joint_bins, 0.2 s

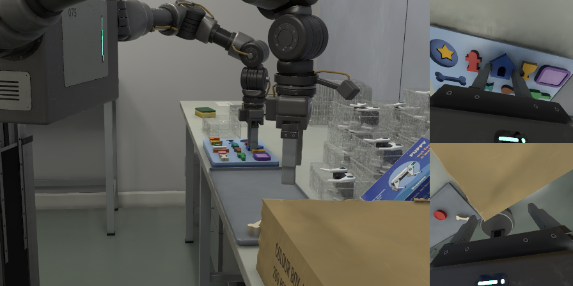R joints 110 22 -114 87 -74 19 154, 582 -206 204, 0 0 -100, 0 -100 0, 110. L joints 99 78 -125 84 -65 4 -65, 386 647 40, 0 0 -100, 32 -95 0, 47. Torso joints 687. Camera 656 -1138 452, -21 95 -22, 98 22 2

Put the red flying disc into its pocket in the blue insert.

128 128 128 128 128 128 128 255 128 128 128 128 128 128 128 130 128
